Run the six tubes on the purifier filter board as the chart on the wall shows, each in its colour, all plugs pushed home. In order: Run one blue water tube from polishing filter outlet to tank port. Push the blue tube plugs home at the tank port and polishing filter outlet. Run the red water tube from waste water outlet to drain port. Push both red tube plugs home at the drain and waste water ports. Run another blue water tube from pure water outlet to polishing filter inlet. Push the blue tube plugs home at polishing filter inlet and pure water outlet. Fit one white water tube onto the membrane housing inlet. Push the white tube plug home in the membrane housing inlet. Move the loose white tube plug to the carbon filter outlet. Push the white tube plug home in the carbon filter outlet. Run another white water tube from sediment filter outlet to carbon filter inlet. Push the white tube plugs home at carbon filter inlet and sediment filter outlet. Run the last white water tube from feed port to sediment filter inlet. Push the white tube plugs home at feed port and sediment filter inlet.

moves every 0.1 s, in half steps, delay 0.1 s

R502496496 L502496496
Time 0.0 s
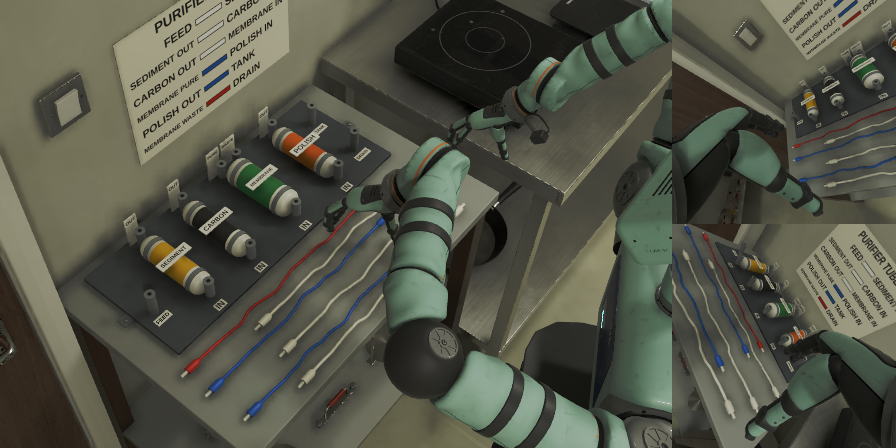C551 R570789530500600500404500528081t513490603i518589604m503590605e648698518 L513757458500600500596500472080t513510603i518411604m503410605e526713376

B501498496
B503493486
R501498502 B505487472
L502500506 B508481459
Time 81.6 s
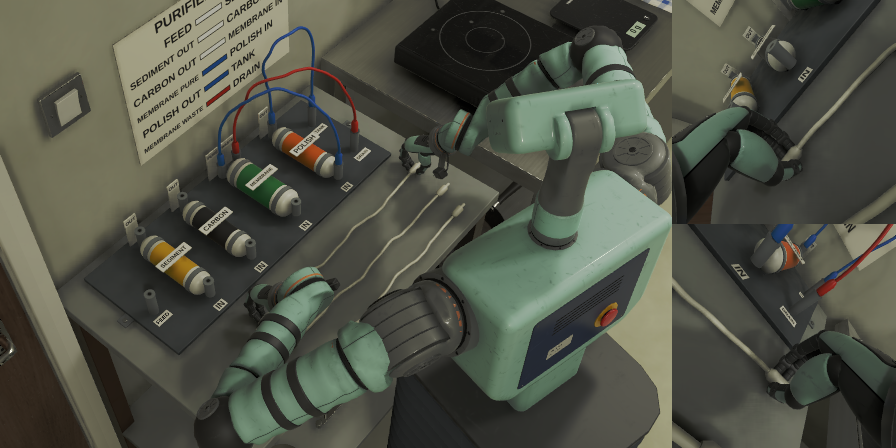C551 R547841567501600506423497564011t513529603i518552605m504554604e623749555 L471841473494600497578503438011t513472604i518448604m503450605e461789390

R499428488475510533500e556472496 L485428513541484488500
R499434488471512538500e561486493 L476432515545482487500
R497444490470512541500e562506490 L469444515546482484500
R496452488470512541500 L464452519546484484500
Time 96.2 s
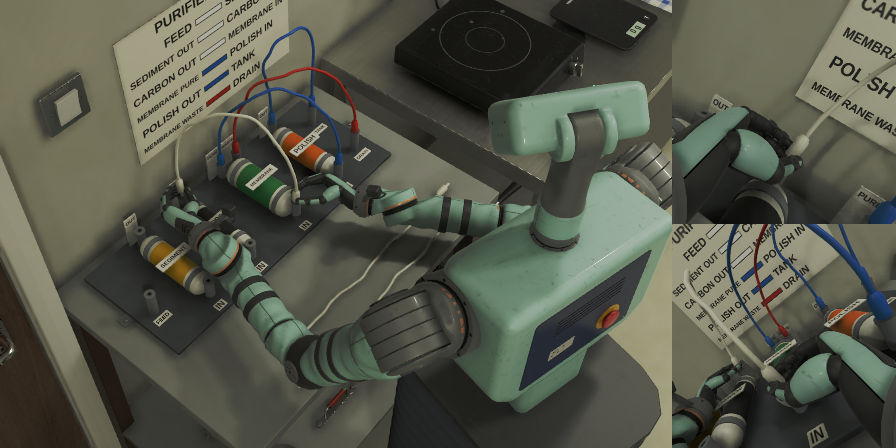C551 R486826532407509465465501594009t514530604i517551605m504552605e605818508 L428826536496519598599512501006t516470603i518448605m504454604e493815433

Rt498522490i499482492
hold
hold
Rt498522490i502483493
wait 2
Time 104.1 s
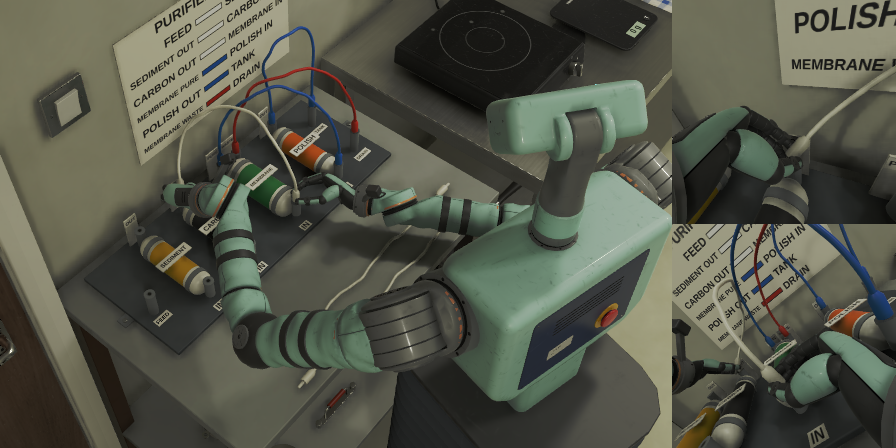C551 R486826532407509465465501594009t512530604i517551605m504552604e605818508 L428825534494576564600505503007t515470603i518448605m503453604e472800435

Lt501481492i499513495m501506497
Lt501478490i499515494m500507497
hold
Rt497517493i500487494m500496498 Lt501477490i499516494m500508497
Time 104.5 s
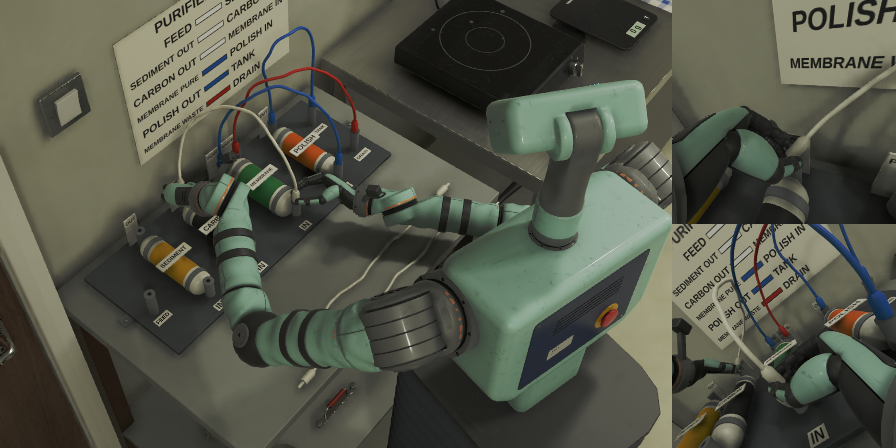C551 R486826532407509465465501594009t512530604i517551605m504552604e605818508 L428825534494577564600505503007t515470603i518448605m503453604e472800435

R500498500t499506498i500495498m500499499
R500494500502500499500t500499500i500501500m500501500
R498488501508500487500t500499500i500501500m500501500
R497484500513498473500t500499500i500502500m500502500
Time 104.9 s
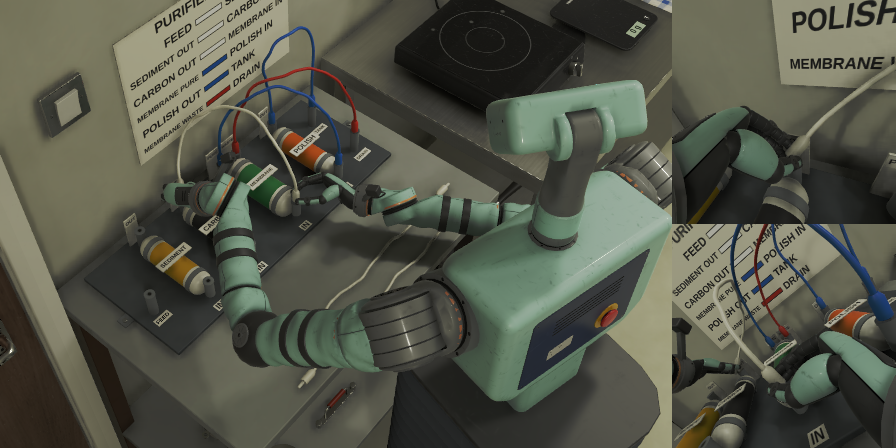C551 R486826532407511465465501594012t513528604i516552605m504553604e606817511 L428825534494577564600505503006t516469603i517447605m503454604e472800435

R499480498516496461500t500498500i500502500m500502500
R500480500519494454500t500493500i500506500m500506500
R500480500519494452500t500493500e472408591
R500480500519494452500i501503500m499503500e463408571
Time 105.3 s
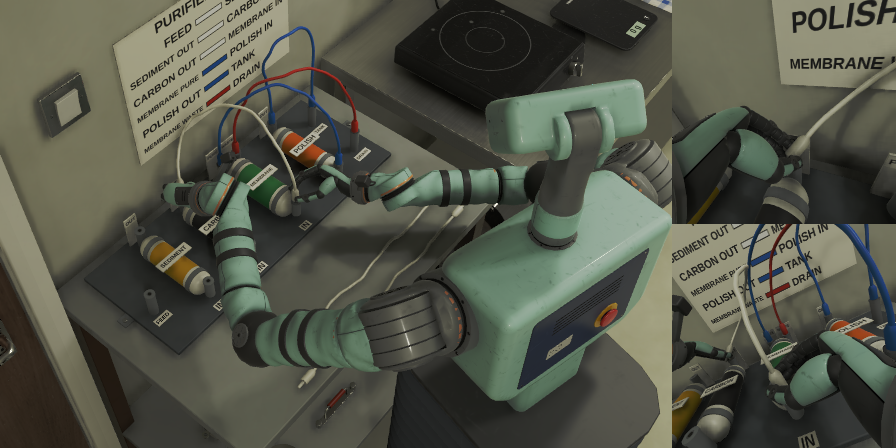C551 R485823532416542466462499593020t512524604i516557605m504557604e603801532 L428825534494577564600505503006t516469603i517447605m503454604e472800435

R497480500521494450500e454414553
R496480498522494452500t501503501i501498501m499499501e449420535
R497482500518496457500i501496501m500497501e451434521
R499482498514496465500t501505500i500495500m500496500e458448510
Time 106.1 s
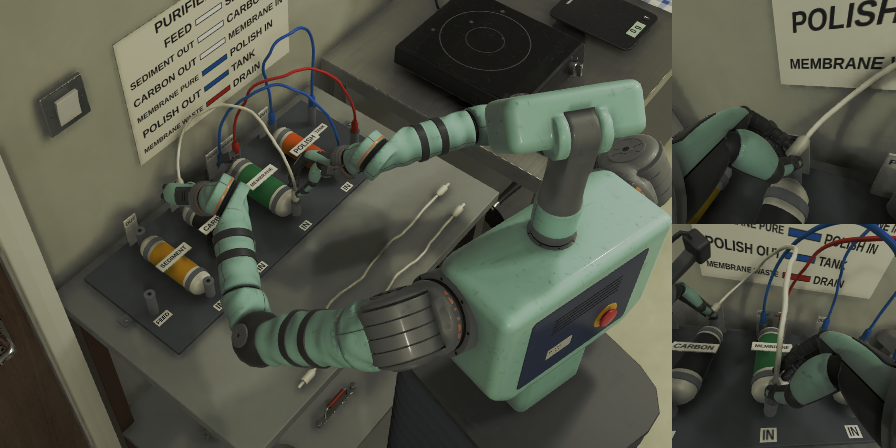C551 R485819533448582476458500591011t513528605i518550606m503553605e590780541 L428825534494577564600505503006t516469603i517447605m503454604e473800435

Rt500506500i500493500m500495500
Rt500504500i500496500m500495500
Rt500500499i500499499m500495500
Rt500502499i500498499m500499500
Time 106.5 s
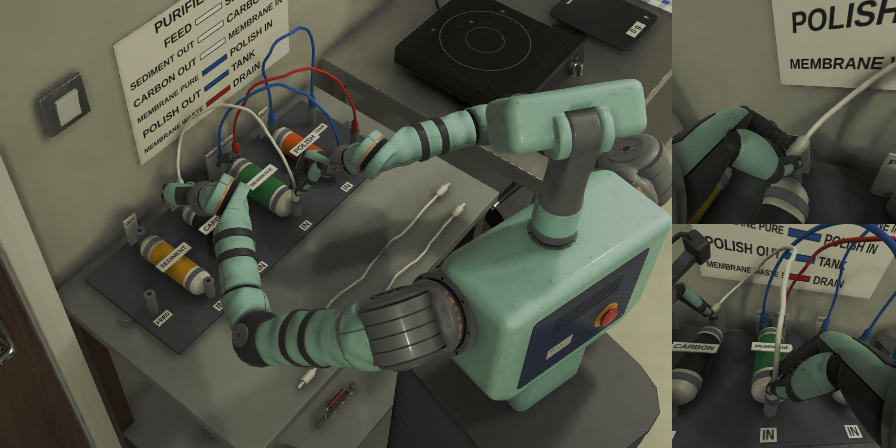C551 R485819533448582476458500591005t513530606i518547607m503548606e590780541 L428825534494577564600505503006t516469603i517447605m503454604e473800435

Rt500512497i499490497m500497499
Rm500498498
R502504499
R502510499m501497498
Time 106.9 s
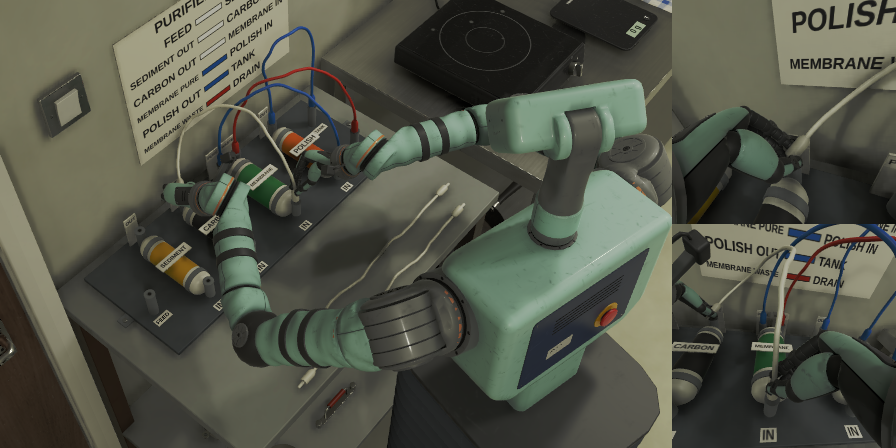C551 R485819533448582476458500591003t513530606i518545606m503547605e590780541 L428825534494577564600505503006t516469603i517447605m503454604e473800435

R500516500t500512496
R500522500
R500526500m500497499
R500528500
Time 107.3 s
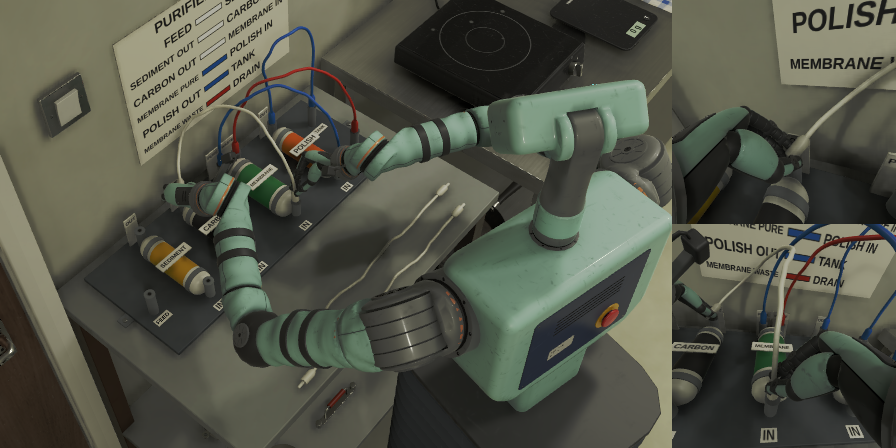C551 R485820533447581476458499591004t514530606i519545606m504547605e590781540 L428825534494577564600505503006t516469603i517447605m503453605e473800435

hold
hold
Rt498514496i498488496m500496499
Rt498516495 Li500517493
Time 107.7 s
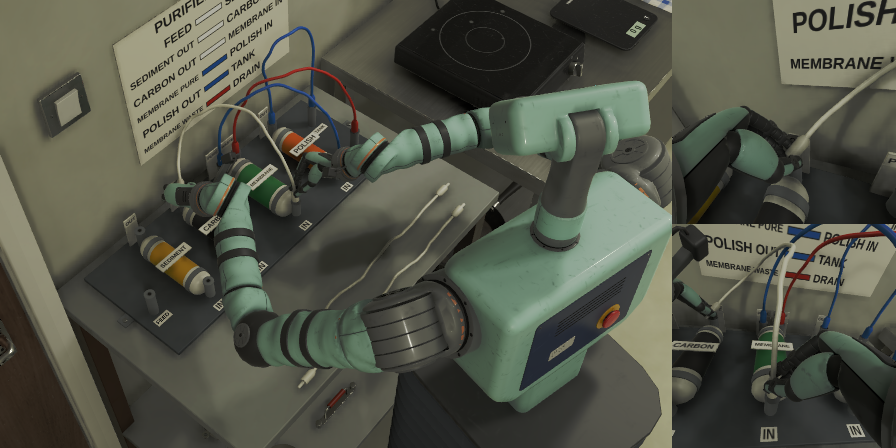C551 R485820533447581476458499591004t516530606i519547607m504547605e591781540 L428825534494577564600505503006t516469603i517447605m503453605e473799435

Ri498487495
R499518498t498518494i498486495m500495498
R499514498t498519493i498485494
R497512500t498519493
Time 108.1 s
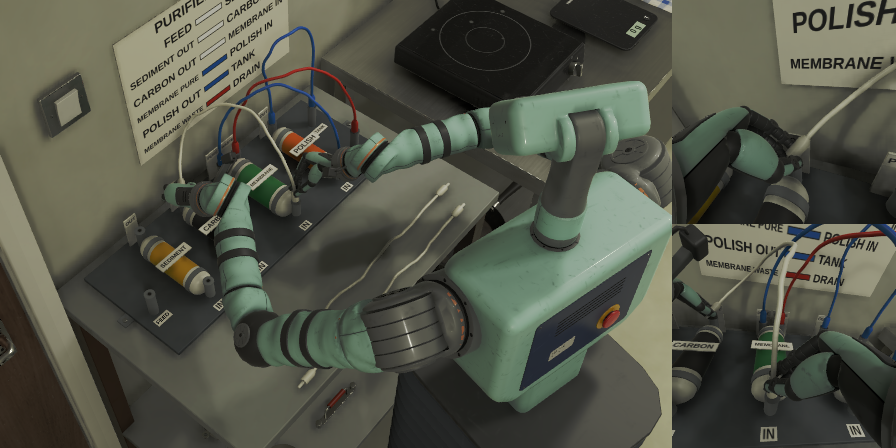C551 R485820533447581476458499591004t516531606i519547607m503547606e591781540 L428825534494577564600505503006t516470604i519448605m503453605e473800435

R496512498t498520492i497483493m501494497
R497514500t498521492
R497514502t498522491i496483493
R500514500t498523491i495482493m500493497
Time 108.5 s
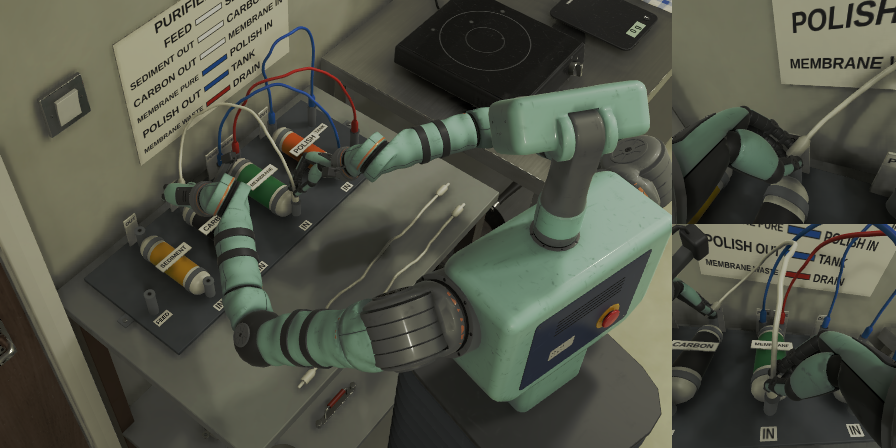C551 R485820533447582476458499591003t517531605i521546607m503547606e590781540 L428825534494577564600505503006t516470604i519448605m503453605e473800435

R502516499t499524490i496481492
R502518496t500525489i499479491m501492496 Lt502477489
R501520494
R498522497t499527488i495479491
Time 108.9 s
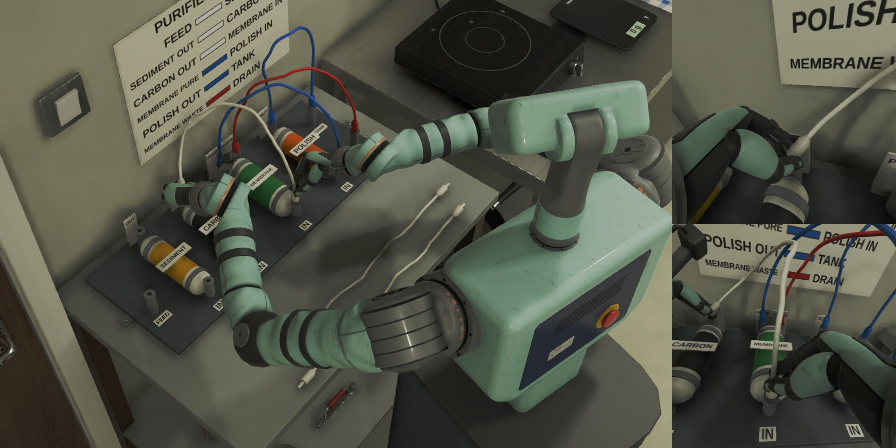C551 R486820533447581476458499591003t517532605i520547607m503546605e591782540 L428825534494577564600505503006t516470604i519448605m503454605e473800435

R496526498
R496528498t498529487i495477490m500492496 L498500501
R496530498t498529486m500491496
Rt498530485i495475489 Lt501484493i498512495m500505497
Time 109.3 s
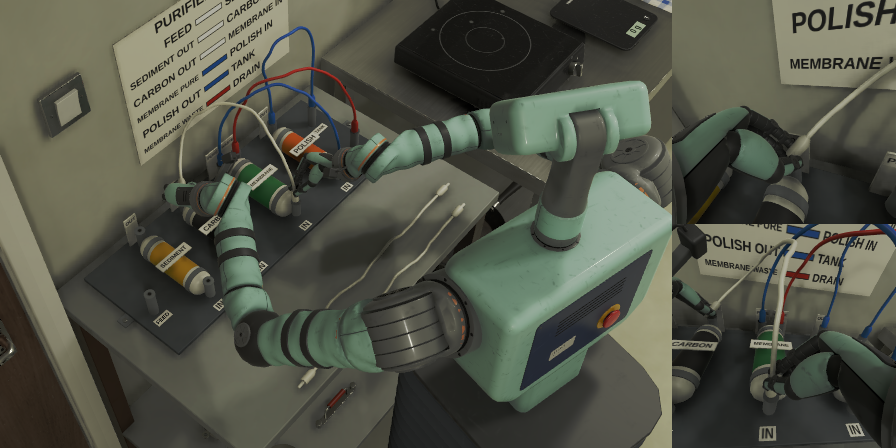C551 R486821533447581476458499591003t519532605i520548607m503547605e591782540 L429825534494577564600505503006t516470604i519448605m503453605e473799435

Lt501484494i498512496m500505498
Rt499532484i496473488m501491496
Rt499533483i496473487m501491495
hold
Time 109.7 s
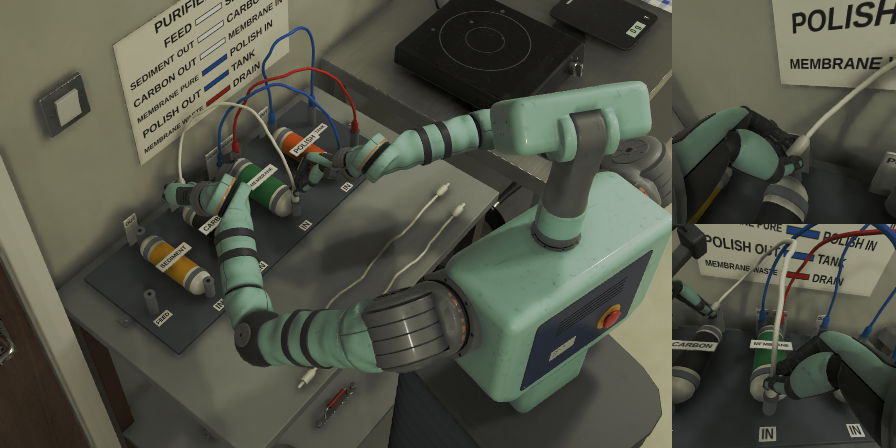C551 R486821533446581476458499591002t519532605i520548607m503546605e591782540 L429825534494577564600505503007t516470604i518447605m503453605e473799435

Rt499534481i496472486m501490495
R495524496
R495520496t499535480i495470485m501489495
R492520496t499536479i495469484m500488494
hold
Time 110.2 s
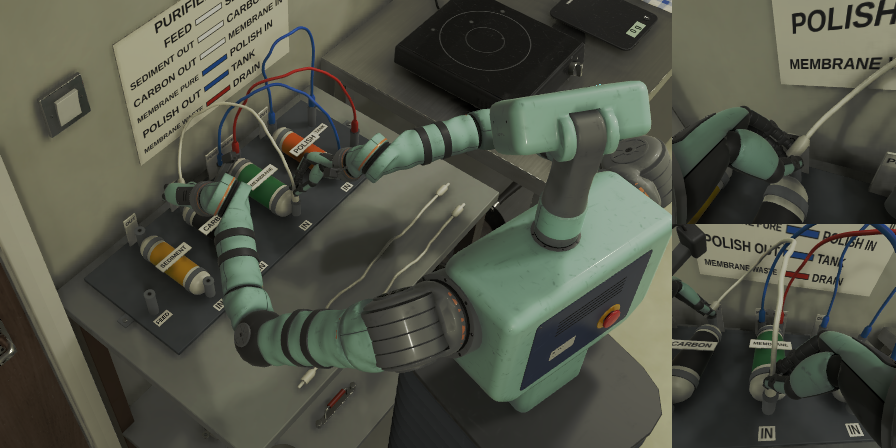C551 R486821533447581476458499591002t519533605i520549607m504547605e591782540 L429825534494577564600505503007t516470604i518448605m503454605e473800435

R493522497t500537477i495468483
R494522502t500538476
R498524501t501538476i495467482
R500524500
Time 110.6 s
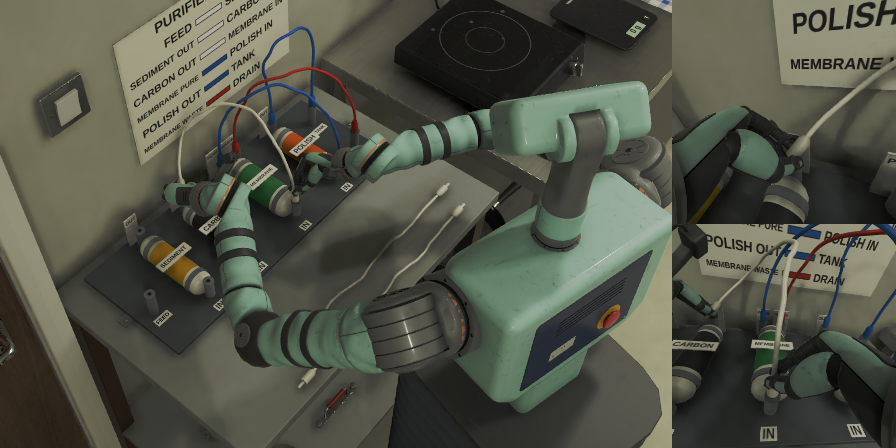C551 R485821533447581476457499590000t518534605i519549607m504535599e591782540 L429825534494577564600505503007t516470604i518448605m503454605e473799435

R499526498499500496500
R498526497
R497530500
R496532501
R497534502
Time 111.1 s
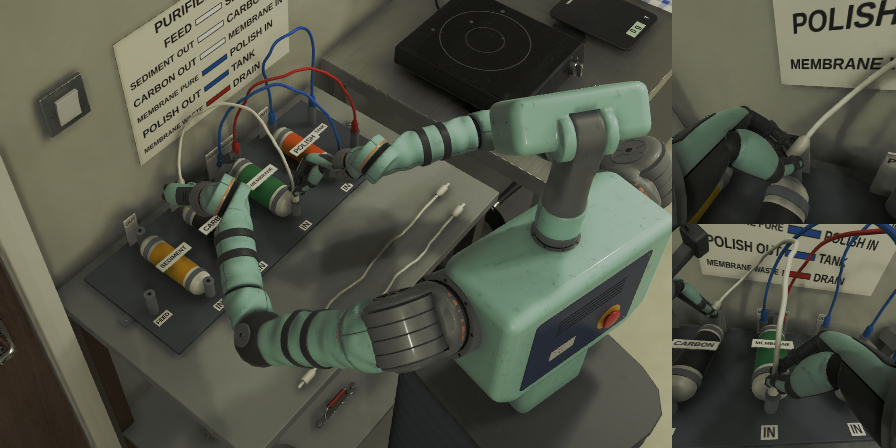C551 R486821532447581476457499590000t518536604i520550608m504535599e591783540 L429825534494577564600505503007t516470604i518448605m503454605e473799435

hold
R495534504i494464481
hold
hold
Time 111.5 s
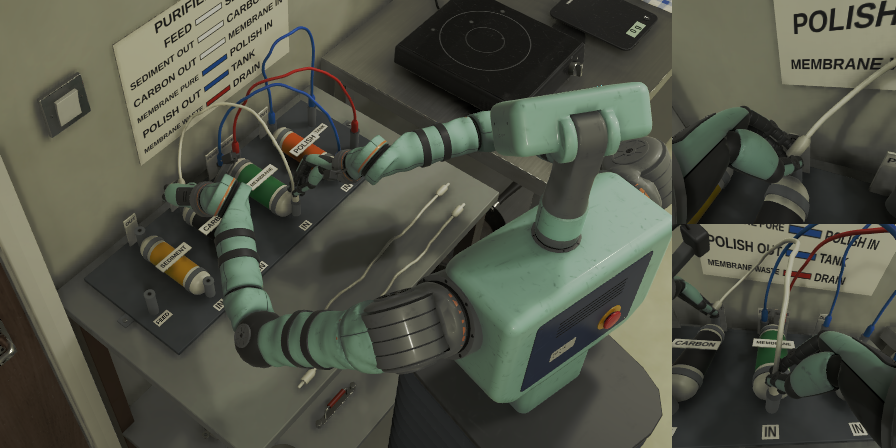C551 R485821532446581476457499590000t519537604i520551608m504535599e591783539 L429825534494577564600505503007t516470604i518448605m503453605e473800435

hold
R500516503t499532480i494468484m500501501
R500502500t497516492i496482492m500509504
R499500498t495494500i498500498m499517506e494492502
R500500500t495486501i499505498m500518505 Lt500481492i499514495
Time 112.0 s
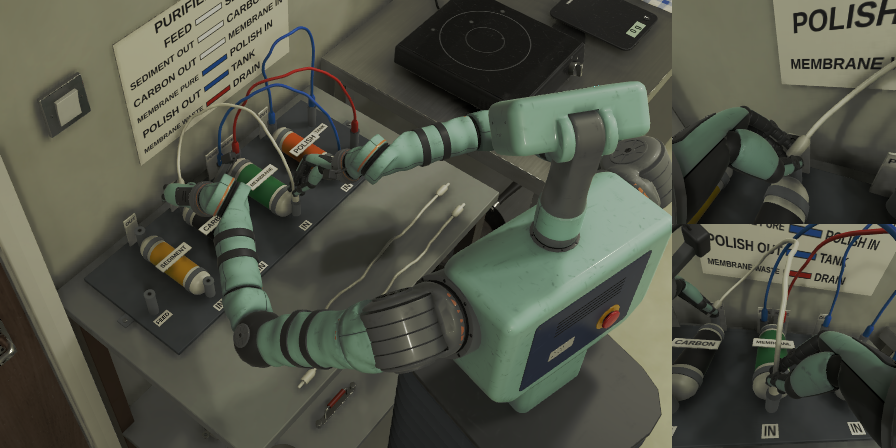C551 R485821532448582476457500590000t517537604i519552608m504537600e591782540 L428825534494577564600505503006t517470604i518448605m503454604e473800435

R498496501t495484501i499504497m500522506 Lt500478490i499515494m501505498
R497488502t496493501i499496498m500518508 Lt501476488i499517493m501506497
R496488501t499497500i499499499m500519506
R496492498m500507502 Lt500483493i500512495m500504498
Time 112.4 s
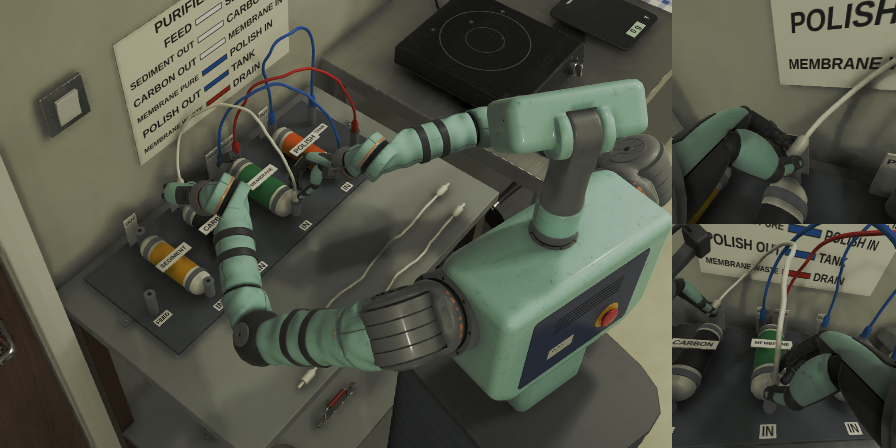C551 R485820533448582476458500591018t512524605i518554605m504555606e590781540 L428825535494577564600505503006t517469603i516448605m504454604e473800435

Rm500499499 Lt499483493
Rm500494499 Lt499481492i501515495
Rm500495499 Lt499478490i501517494m500505498
R503498500t500505500i500497500m500494499 Lt499477489i501518493m500506497
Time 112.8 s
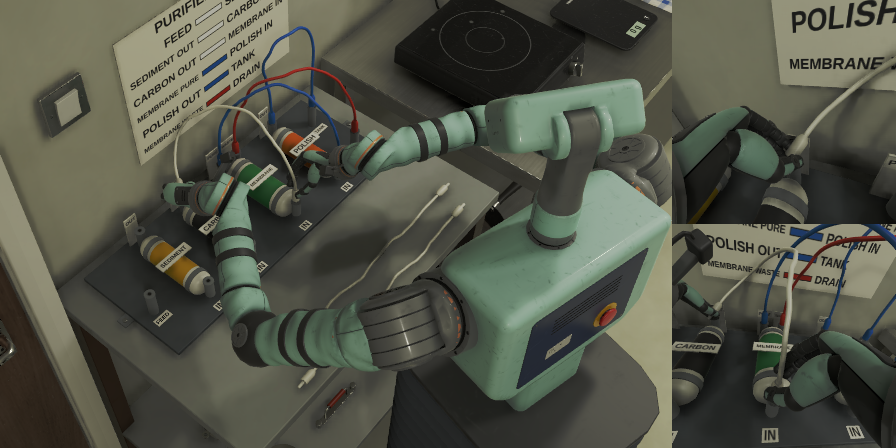C551 R485819532448582476457500590019t512524604i518554605m504556606e590780540 L428825535494577564600505503006t517469603i516447605m503454604e473800435

Rm500494500
Rt500505500
Rt500505500i500497501m500495500
Rt500505500i500497501m500499500
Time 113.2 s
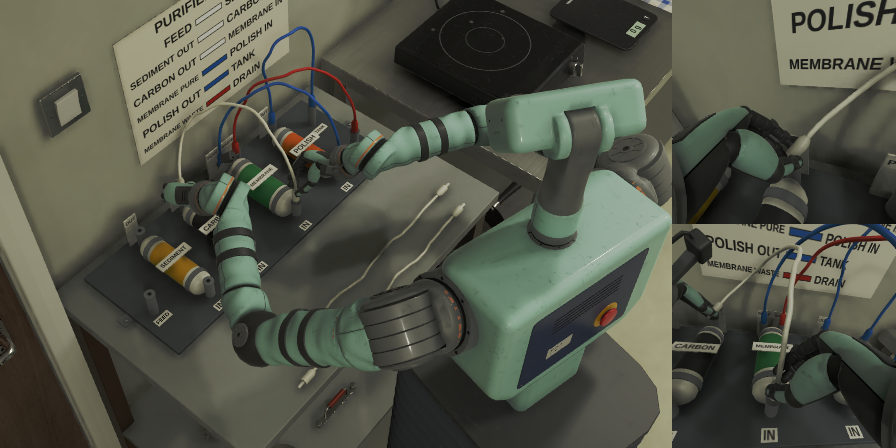C551 R485819532448582476457500590010t513529605i518551605m504551606e590780540 L428825535494577564600505503006t516470603i520448605m503453605e473800435

Rt500505500i500496500
R502498499t500500499i500494500
Ri500494499m500500499
Ri500494499
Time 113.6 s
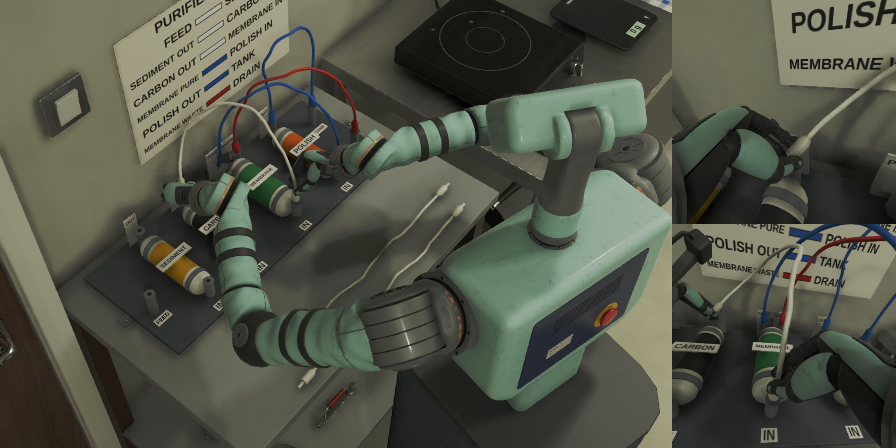C551 R485819532448582476457500590006t513531605i518547606m504551606e590780540 L428825535494577564600505503006t516470603i520448605m503453605e473800435

Rt500499500i500493499
hold
Ri500495499
Rt500506499m500499500
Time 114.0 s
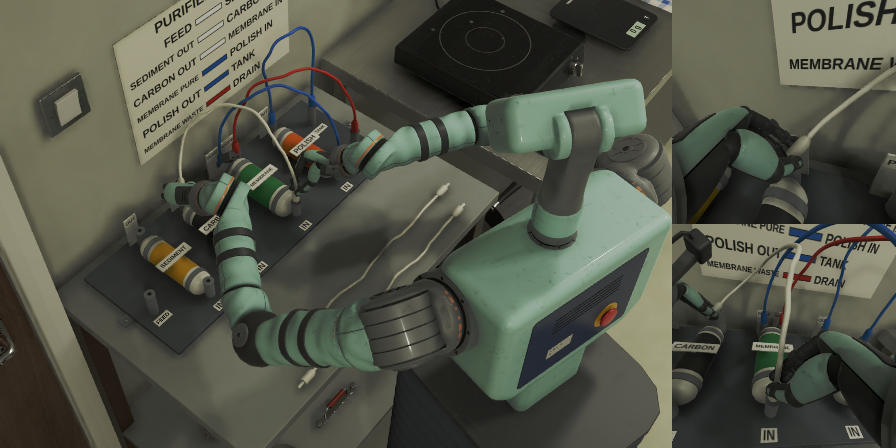C551 R485819533448582476457500590006t513528605i518542606m504550605e590780540 L428825535494577564600505503006t516470603i520448605m503453605e473800435

Rt501514495i499491496m500496498
Rt502522491i498486493m500493497 Lt501477489m501508497
Rt502521492i498487494
R502500499t501513496i498491497m500498500
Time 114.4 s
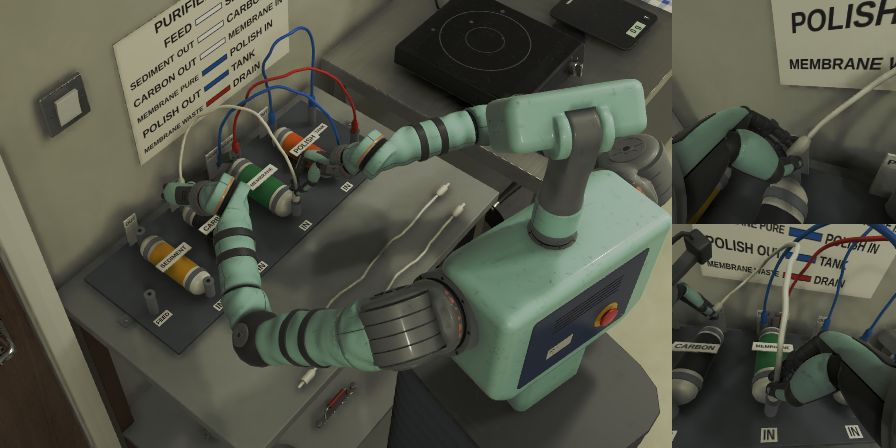C551 R485819532448582476457500590003t513530604i518542605m504548604e590780540 L428825534494577564600505503006t516470603i520448605m503453605e473800435

R500506500t501508498i500494498m500499500
R500510500t501507498
R499512498t501508498
R497514500t501510497i499493497
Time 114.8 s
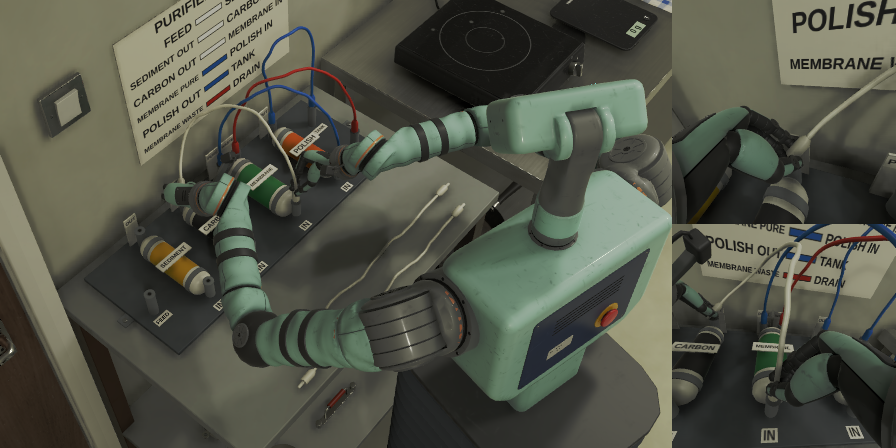C551 R485819532448582476457500590003t513529605i518542605m503548604e590781540 L428825534494577564600505503006t516470603i520448605m504453605e473800435

R500514503t500511497m500498500
R502514503t501512496i498492497
R506514501t501513496 Lt502477489i497518492
R506516498t501514495i498490496m500497499
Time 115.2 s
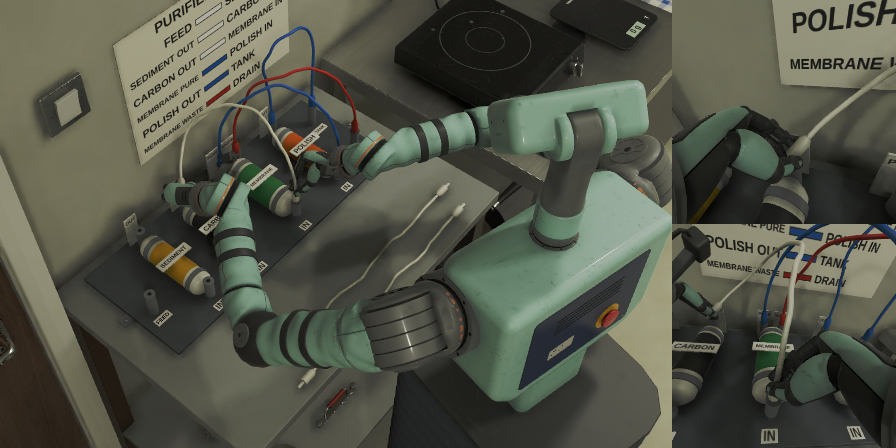C551 R485820533448582476457500590003t513530604i518543606m503548605e590781540 L428825534494577564600505503006t516470603i520448605m504453605e473800435

R502516496
R499518496t501516494i499488495m500496498
R499522498
R498524501t502518493i500487494
